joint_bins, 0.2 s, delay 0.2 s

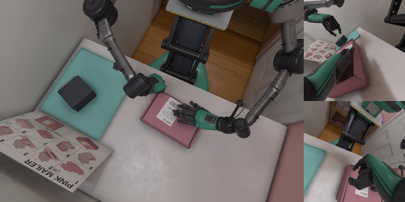R joints 74 22 -71 79 95 -104 -103, 448 -56 957, 17 -7 -98, -92 33 -19, 13, tips 15 28 124, 15 68 126, 7 43 74, -10 40 66, -21 39 60. L joints 30 43 -35 84 100 -72 -81, 449 168 833, 2 -25 -97, 1 97 -25, 30, tips 56 -104 74, 26 -143 97, -5 -154 101, -18 -145 97, -40 -122 85. Torso joints 303. Base. Camera 685 61 1696, -26 -12 -96, -39 92 -1

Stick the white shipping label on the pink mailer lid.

133 140 126 140 136 127 131 31 128 128 128 128 128 128 128 128 128 128 128 128 128 128 128 128 128 128 128 129 128 127 49 128 128 128 129 126 126 130 129 129 128 128 128 128 128 128 127 128 128 128
